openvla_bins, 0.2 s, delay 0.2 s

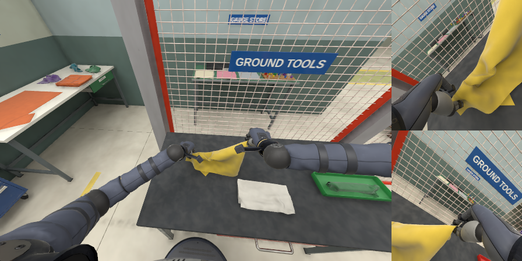R 243 55 602, 5 39 92, 12 -92 39, 0, tips 14 49 123, 23 54 127, 3 45 124, -12 47 122, -28 49 109. L -28 143 747, 4 63 77, -34 74 -59, 0, tips 15 -37 125, 22 -49 125, 8 -49 126, -13 -47 122, -28 -49 110. Base. Head 5 45. Camera 1578, 0 -71 -71

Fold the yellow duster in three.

127 128 128 128 128 128 0 128 128 128 128 128 128 128 128 128 128 128 128 128 128 128 126 126 126 128 128 128 0 128 128 128 128 128 128 128 128 128 128 128 128 128 128 128 128 128 128 128 128
